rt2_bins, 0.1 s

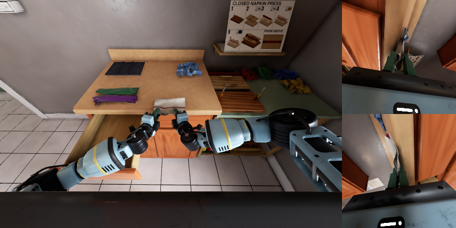R 586 -25 912, 95 27 -18, -18 0 -98, 4. L 573 71 916, 94 -31 -15, 17 1 99, 23. Base. Head 0 49. Camera 159 0 1374, 66 0 -75, 0 -100 0

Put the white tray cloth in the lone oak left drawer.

0 128 128 128 128 128 128 241 128 128 129 128 128 128 211 128 128 128 128 128
